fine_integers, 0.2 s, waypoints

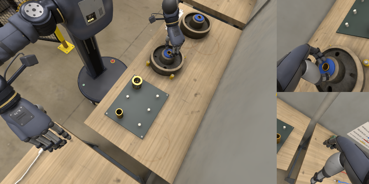R 460 -440 1113, 0 0 -100, 100 0 0, 96, tips 15 -12 123, 21 106 124, 4 106 125, -13 107 122, -28 104 102. L 489 176 945, 2 0 -100, -94 34 -2, 33, tips 15 -21 124, 23 -70 124, 6 -69 124, -10 -40 66, -21 -39 60. Camera 689 -343 1581, -23 32 -92, 74 67 5
45970,-44004,111278,22199,22211,33,9600,1495,-1203,12307,2111,10564,12424,395,10632,12533,-1254,10667,12163,-2815,10435,10223,48933,17605,94470,-17981,25594,-206,3326,1462,-2100,12429,2321,-6951,12441,620,-6901,12433,-991,-4009,6637,-2141,-3893,6001

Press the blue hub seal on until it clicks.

46213,-43960,111184,22212,22222,-8,9600,1492,-1201,12307,2112,10562,12425,393,10631,12533,-1256,10666,12164,-2816,10434,10224,48844,17692,92664,-18032,25704,31,3149,1562,-2500,12429,2321,-7051,12541,620,-6901,12533,-987,-4017,6624,-2141,-3893,5901
